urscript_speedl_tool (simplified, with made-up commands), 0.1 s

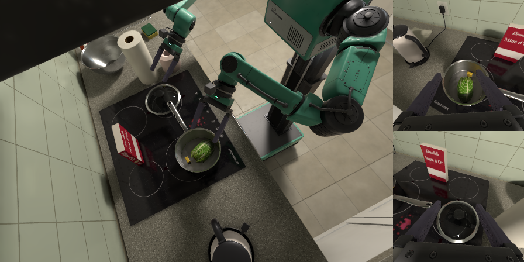R -251 626 562, -61 58 -54, -66 0 75, 80. L -57 590 260, -45 64 -62, -80 0 59, 80. Camera 1733, -13 90 41, 99 14 0

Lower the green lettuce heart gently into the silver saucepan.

halt
